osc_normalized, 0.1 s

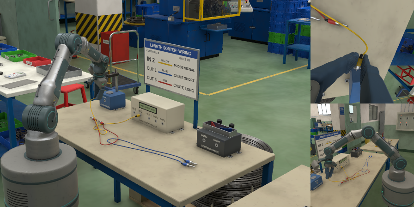R 692 118 924, 13 23 -97, 47 84 26, 11. Base. Camera -1452 -1263 1735, 86 40 -32, 42 -91 1

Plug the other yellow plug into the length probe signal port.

[0.084, 0.068, -0.072, -0.002, -0.002, 0.048, 1.00, 0.000, 0.000, 0.000]
